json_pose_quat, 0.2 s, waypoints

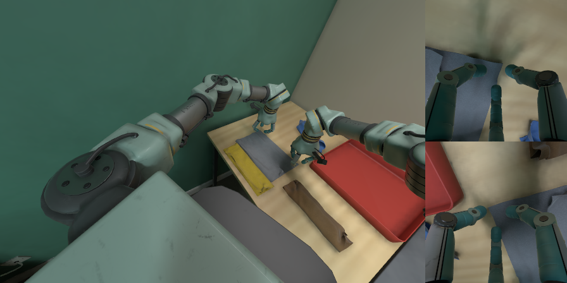R 598 -27 35, 4 -13 -99, -34 93 -14, 34, tips 0 -25 147, 22 13 146, -22 13 146. L 679 194 36, 17 8 -98, 89 42 18, 33, tips 0 24 146, 21 -12 146, -21 -12 147. Base. Camera 87 50 590, 49 41 -77, 64 -77 0
{"right": {"position": [0.598, -0.027, 0.035], "rotation": [0.010, -0.176, 0.982, -0.068], "gripper": 0.034, "thumb": [0.000, -0.025, 0.147], "index": [0.022, 0.013, 0.146], "middle": [-0.022, 0.013, 0.146]}, "left": {"position": [0.679, 0.194, 0.036], "rotation": [0.050, 0.533, 0.841, 0.078], "gripper": 0.033, "thumb": [0.000, 0.024, 0.146], "index": [0.021, -0.012, 0.146], "middle": [-0.021, -0.012, 0.147]}, "base": [0.000, 0.000, 0.000]}

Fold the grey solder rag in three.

{"right": {"position": [0.598, -0.027, 0.028], "rotation": [0.011, -0.176, 0.982, -0.068], "middle": [-0.022, 0.012, 0.146]}, "left": {"position": [0.678, 0.196, 0.030], "gripper": 0.034, "thumb": [0.000, 0.025, 0.146], "index": [0.022, -0.013, 0.146], "middle": [-0.022, -0.012, 0.147]}}
